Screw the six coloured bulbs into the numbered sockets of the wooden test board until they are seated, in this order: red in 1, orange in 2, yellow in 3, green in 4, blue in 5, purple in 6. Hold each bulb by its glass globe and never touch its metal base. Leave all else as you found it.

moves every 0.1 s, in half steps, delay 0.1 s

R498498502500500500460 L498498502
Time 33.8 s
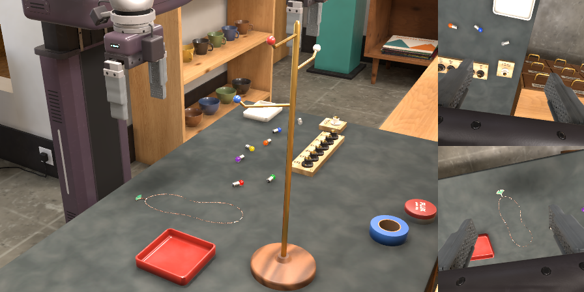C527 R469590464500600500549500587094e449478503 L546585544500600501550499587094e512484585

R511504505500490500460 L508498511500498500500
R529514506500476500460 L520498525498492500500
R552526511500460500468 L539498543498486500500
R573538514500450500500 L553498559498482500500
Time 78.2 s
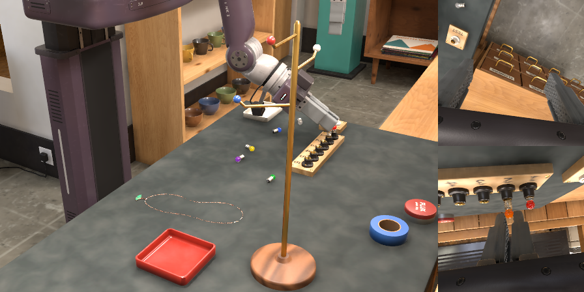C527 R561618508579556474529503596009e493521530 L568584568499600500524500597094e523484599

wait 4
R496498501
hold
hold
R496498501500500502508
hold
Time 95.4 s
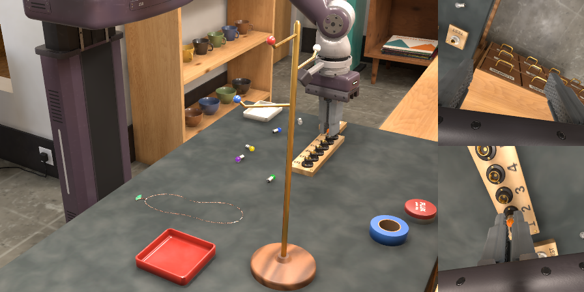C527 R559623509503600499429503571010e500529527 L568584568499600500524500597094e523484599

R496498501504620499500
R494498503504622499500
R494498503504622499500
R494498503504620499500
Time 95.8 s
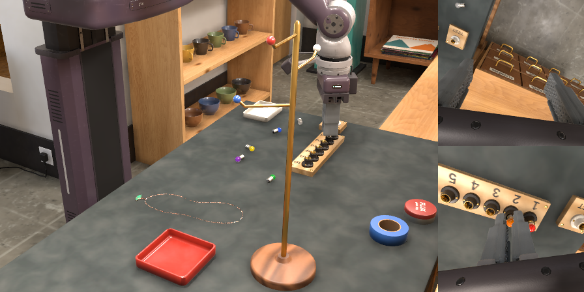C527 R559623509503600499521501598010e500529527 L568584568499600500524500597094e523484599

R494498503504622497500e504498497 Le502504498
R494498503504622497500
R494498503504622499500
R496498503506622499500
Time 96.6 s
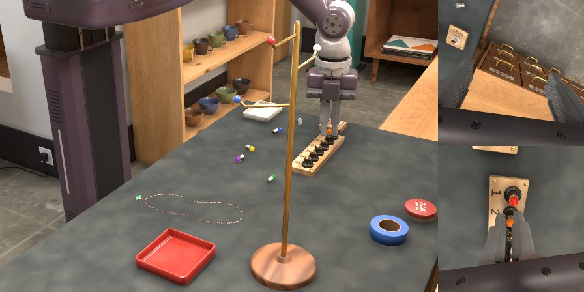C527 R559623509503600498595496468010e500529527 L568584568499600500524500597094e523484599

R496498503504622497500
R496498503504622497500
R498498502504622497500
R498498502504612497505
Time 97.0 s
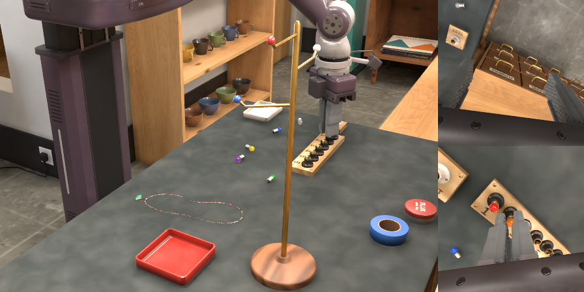C527 R559623509503600499523498403010e500529527 L568584568499600500524500597094e523484599

R498498502502570498500
R498496502500520500500
R498492502498454500500
R498488500498404500500
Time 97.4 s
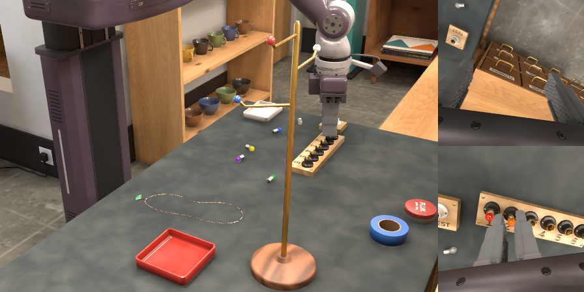C527 R559622509503600498506498400014e500528528 L568584568499600500524500597094e523484599

R496488501498382502500
R496490501496378503500
R498494500496378501500
R498496500496378501500
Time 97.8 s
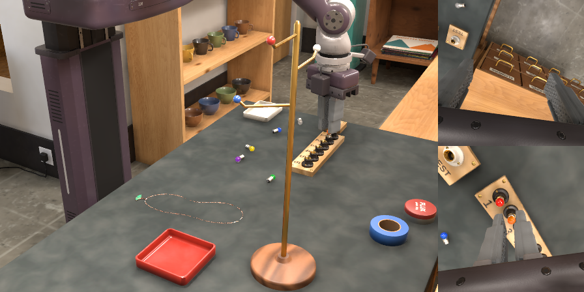C527 R559621509503600499573497432015e500527527 L568584568499600500524500597094e523484599

R498498500496378503500
R498498502496378503500
R498498502498378502500
R496498501498378502500
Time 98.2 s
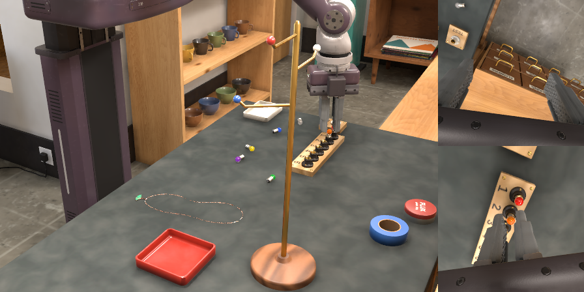C527 R559621509503600499596497526015e500528528 L568584568499600500524500597094e523484599

R496498501496378501500
R496498501496378501500
R498496500496380501500
R498496500496380501500
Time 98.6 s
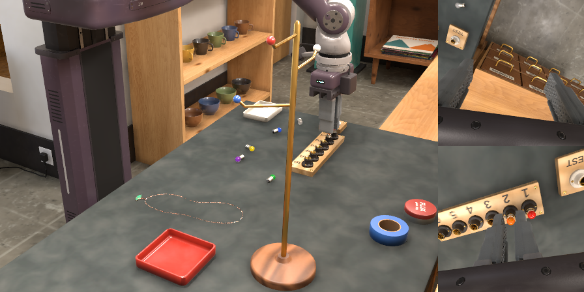C527 R559621509503600499550499587015e500527527 L568584568499600500524500597094e523484599

R498498500496378503500
R498498500496378503500
R496498501496378503500
R496498501496380501500
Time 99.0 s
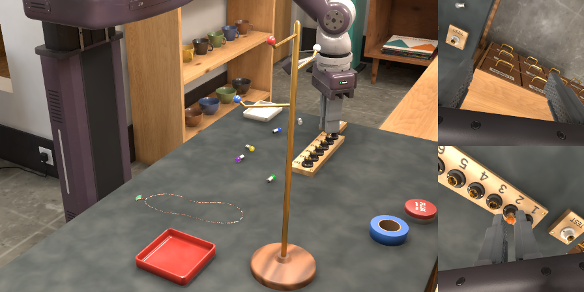C527 R559621509503600499463502593015e500528527 L568584568499600500524500597094e523484599

R498498502496378501500
R498498502496378501500
R498498500496380501500
R498498500496380501500
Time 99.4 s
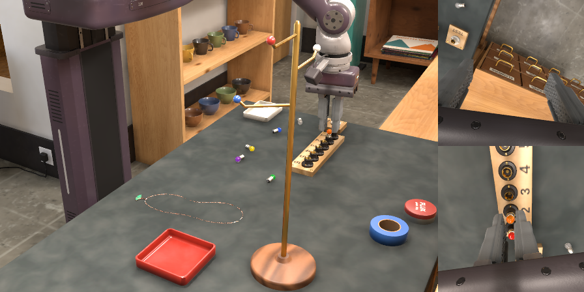C527 R559621509503600499402503519015e500527527 L568584568499600500524500597094e523484599

R496500501496378503500
R496504501496378503500
R498508500496378501500
R498508500498386500500
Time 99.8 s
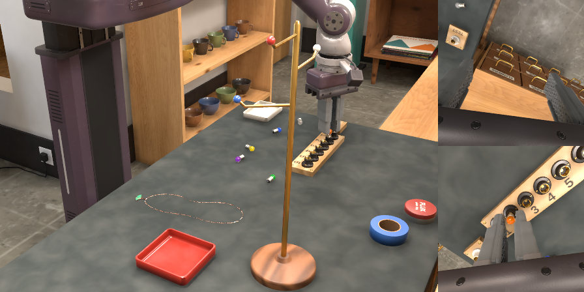C527 R559622509503600499424501435015e500529527 L568584568499600500524500597094e523484599

R496506501498430500500
R498500500500474500500
hold
hold
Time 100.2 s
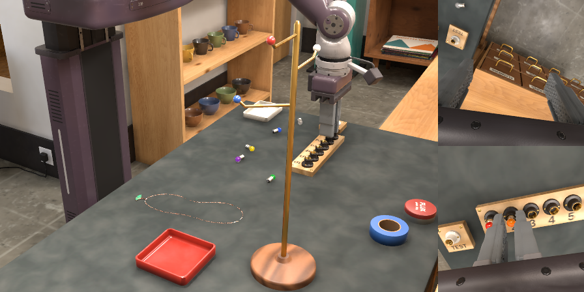C527 R559623509503600499449501414015e500530527 L568584568499600500524500597094e523484599

R498498500500502498497
hold
hold
R496498503500500500497
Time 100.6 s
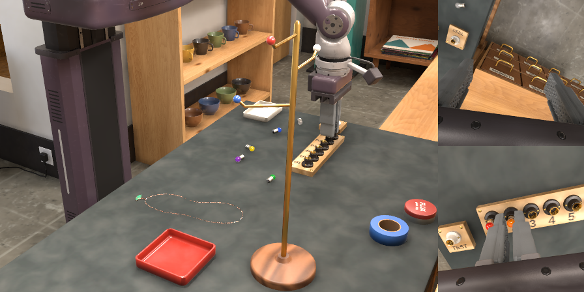C527 R559623509503600499448501414012e500529527 L568584568499600500524500597094e523484599

hold
hold
R496498503500508500500
R496498503500550500500
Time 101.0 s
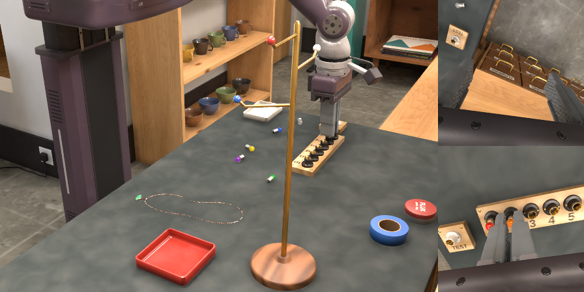C527 R559623509503600499448501415010e500529527 L568584568499600500524500597094e523484599

R496498503502594500500
R496498503504618499500
R496498503504624499500
R496498503504622499500
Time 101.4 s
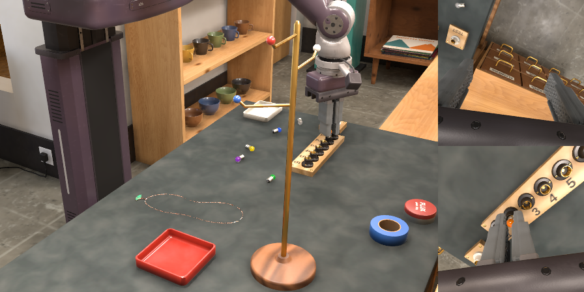C527 R559623509503600499406503466010e500529527 L568584568499600500524500597094e523484599

R496498503504622497500e504500497 Le502504498
R496498503504622497500
R496498503504622499500
R496498503504622499500
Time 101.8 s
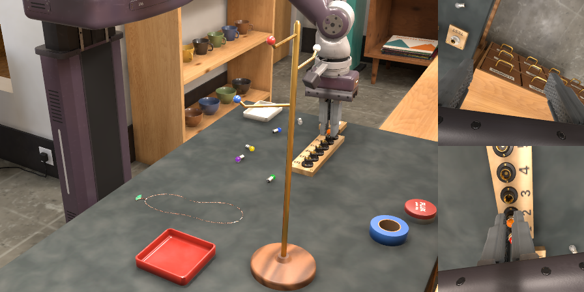C527 R559623509503600498415504553010e500529527 L568584568499600500524500597094e523484599

R496498503504622497500
R496498503504622497500
R496498503506622499500
R496498503506620499500
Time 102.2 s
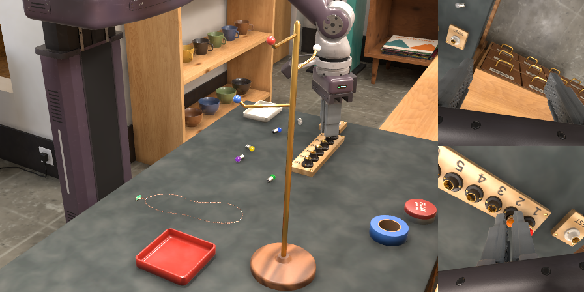C527 R559623509503600498488502599010e500529528 L568584568499600500524500597094e523484599

R496498503504622499500
R496498503504622497500
R496498503504622497500
R496498503506622497500
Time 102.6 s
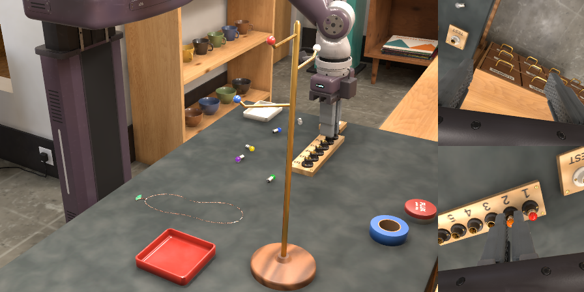C527 R559623509503600498570499571010e500529527 L568584568499600500524500597094e523484599

R496498503506622499500
R496498503504622499500
R496498503504622497500
R496498503504622497500
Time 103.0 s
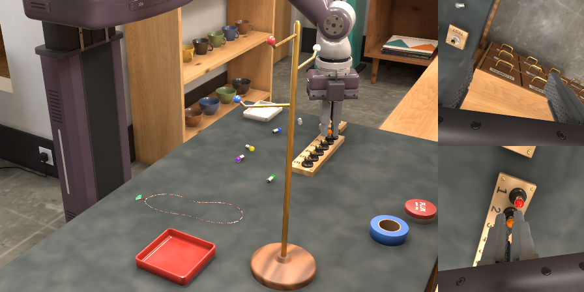C527 R559623509503600499599497490010e500530527 L568584568499600500524500597094e523484599

R496498503504622497500
R496498501504620499500
R496498501504620499500
R494498501504622497496
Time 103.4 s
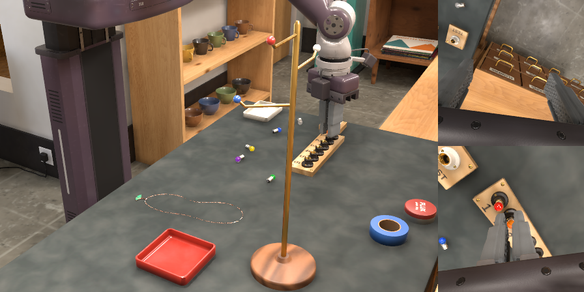C527 R559623509503600499554497416010e500529527 L568584568499600500524500597094e523484599

R494498501504614497510
R494498503502572500505
R498498502500528500500
hold
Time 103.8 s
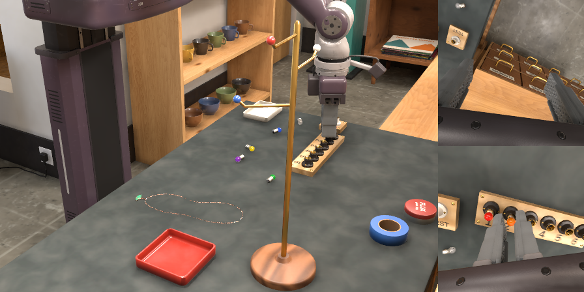C527 R558623509503600499492499400015e500529527 L568584568499600500524500597094e523484599

hold
hold
hold
R488478500500496500500
R475462497500486502500
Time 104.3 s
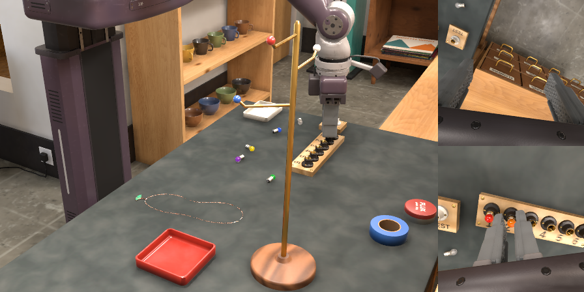C527 R559623509503600499491499400015e500529527 L568584568499600500524500597094e523484599

R463460495500452502500
R454470492498420502507
R448478491498404502500
R444484492499400504500
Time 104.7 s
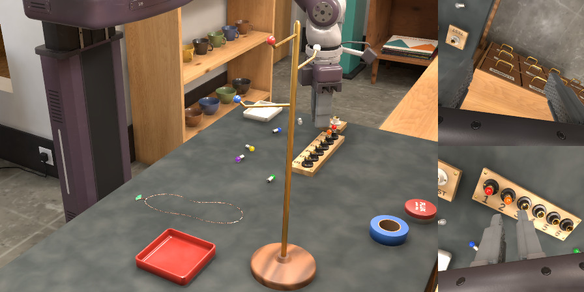C527 R552616508503600499523498403022e498517526 L568584568499600500524500597094e523484599

R440490492499402504500
R440496492499404504500
R440502492500406502500
R440506492500406502500
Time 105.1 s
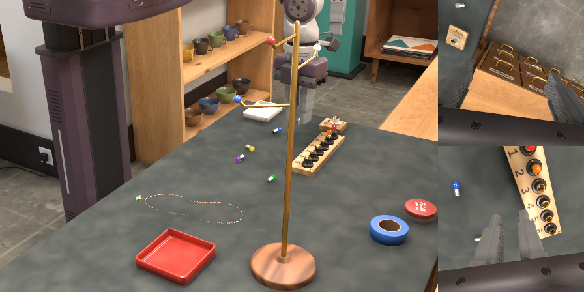C527 R539615506502600499586498450022e492507524 L568584568499600500524500597094e523484599

R442510492500406502500
R446514492499406504500
R450520493499404504500
R457526494500406502500
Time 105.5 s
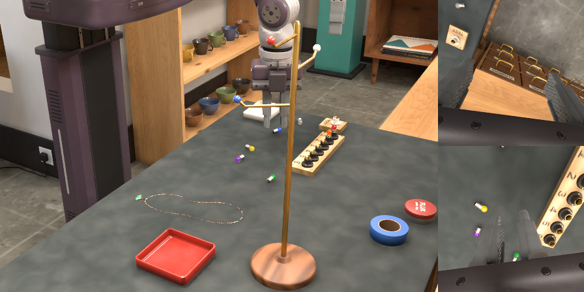C527 R528618504501600499599499517022e489504521 L568584568499600500524500597094e523484599

R465530495500420502500
R473532498500438502500
R484530498500464500500
R492524499
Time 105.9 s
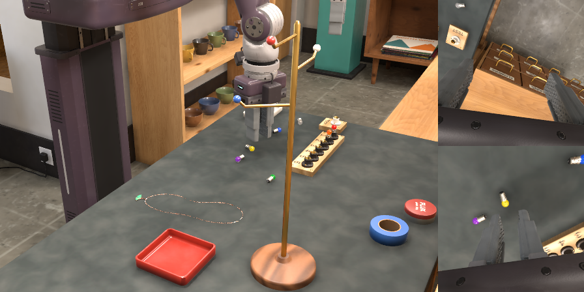C527 R522624502500600500578500562022e488507519 L568584568499600500524500597094e523484599

R496512501500498500500
R496504503
hold
hold
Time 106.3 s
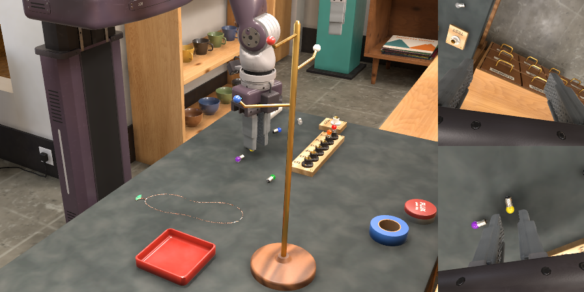C527 R521627502500600500574500567022e489510518 L568584568499600500524500597094e523484599

R500504502500500500495
R500510502
R500514500
R500512500
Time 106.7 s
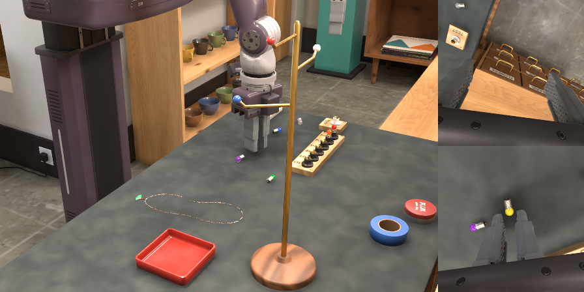C527 R521629502500600500574500567017e489511518 L568584568499600500524500597094e523484599

R498510500
R498506502
hold
hold
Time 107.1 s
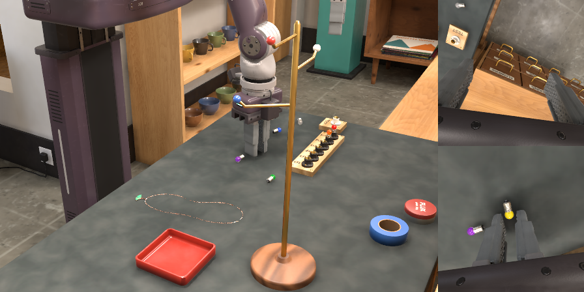C527 R521631502500600500574500567017e490513518 L568584568499600500524500597094e523484599

hold
R498498500500498500497
hold
R498498500500500500497
hold
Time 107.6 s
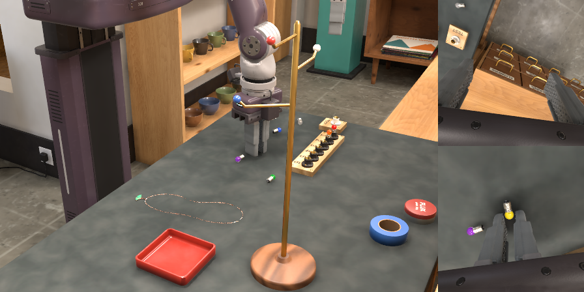C527 R521631502500600500574500568014e490513518 L568584568499600500524500597094e523484599

R498498502500500500497
hold
R504486501
R514466500498496500500
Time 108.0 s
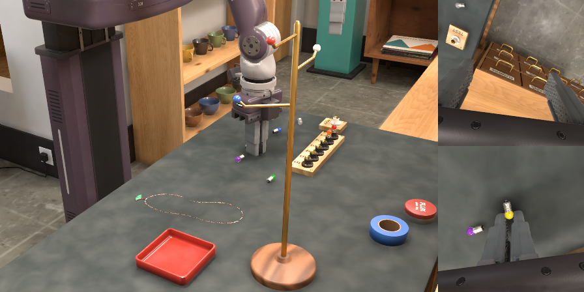C527 R521631502500600500574500567010e490513518 L568584568499600500524500597094e523484599

R536452497498486500500
R568446494500472500500
R594450495500462500500
R608460495500460500500
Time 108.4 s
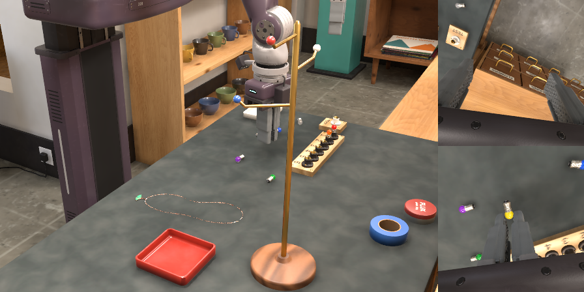C527 R529622502500600500566500575010e491510520 L568584568500600500524500597094e523484599

R610472492499462496500
R612480492497464490500
R594486495491472477500
R566494497482486458500
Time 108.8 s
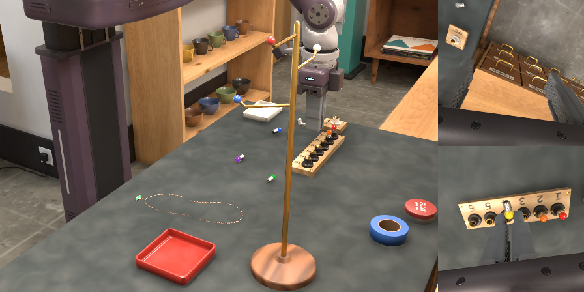C527 R553616500502600499543500591010e497521522 L568584568500600500524500597094e523484599

R538496499478496443500
R514498500475498437500
R500500500474500435500
R496504501476500435500
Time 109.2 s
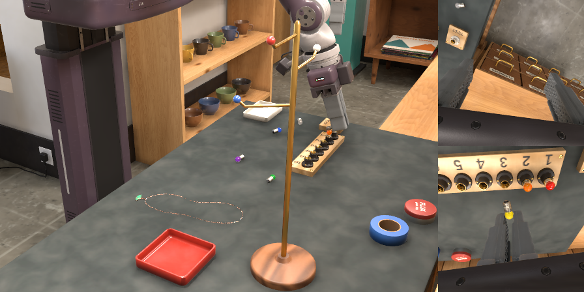C527 R563615500537592486536500593010e495514525 L568584568499600500524500597094e523484599

R496504501477500441500
R496502503481500452500
R496502503487502464500
R496504501490502473500
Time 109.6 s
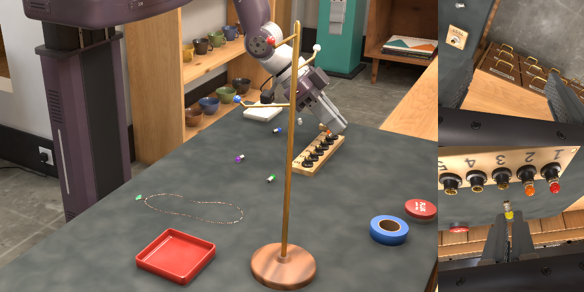C527 R563616500569567474536500593010e492516526 L568584568499600500524500597094e523484599

R494504501493500483500
hold
hold
hold
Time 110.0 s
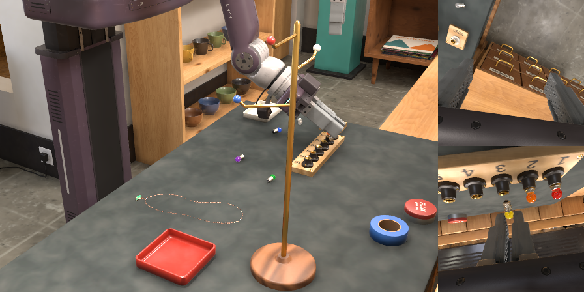C527 R563617500577556470536500593010e492521526 L568584568499600500524500597094e523484599

R500510500
R502520500
R498518502
R494504503
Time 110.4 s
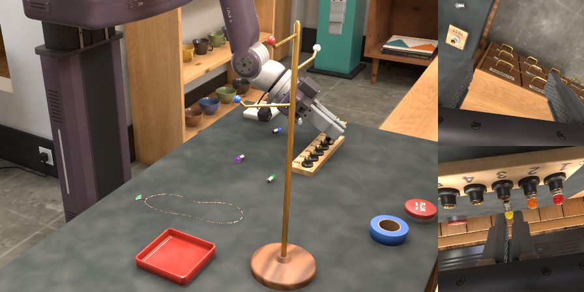C527 R563620500577556470536500593010e492525526 L568584568499600500524500597094e523484599

R488496504
R486492504
R489492506
R489494506
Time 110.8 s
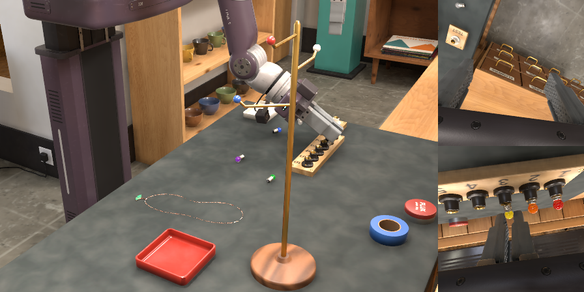C527 R561620500578556470536500593010e492523526 L568584568499600500524500597094e523484599

R492492503
R494490501
R494486503
R492486503
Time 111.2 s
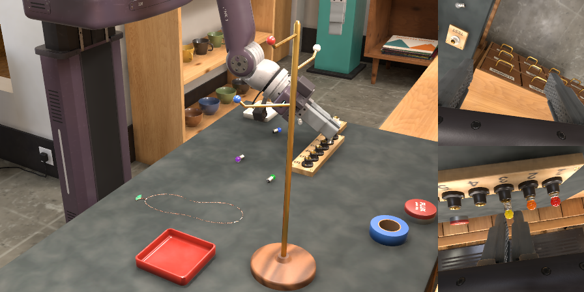C527 R560618501577556470536500593010e491521526 L568584568499600500524500597094e523484599

R489492506
R487496506
R490502503
R494506501
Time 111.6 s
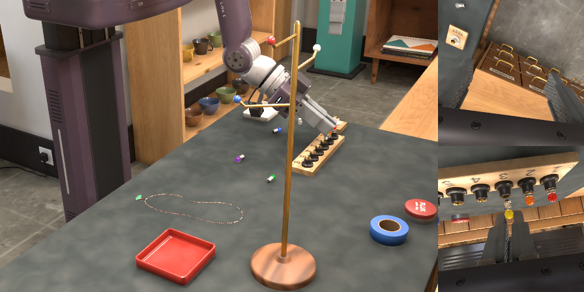C527 R558617502577556470536500593010e491520527 L568584568499600500524500597094e523484599

R496508501
R498506500
hold
hold
